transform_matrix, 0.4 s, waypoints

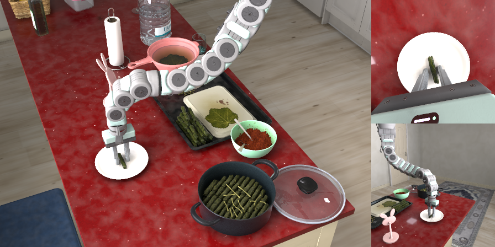R 608 161 19, 0 0 -100, 93 38 0, 30. Base. Camera 375 1473 1335, 0 -75 -66, -100 1 -1
matrix: -0.379 0.925 -0.001 0.608 0.925 0.379 -0.001 0.161 -0.001 -0.001 -1.000 0.019; gripper: 0.030
base: 0.000 0.000 0.000

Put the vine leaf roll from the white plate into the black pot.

matrix: -0.378 0.926 -0.005 0.608 0.926 0.378 -0.004 0.161 -0.002 -0.006 -1.000 0.019; gripper: 0.026
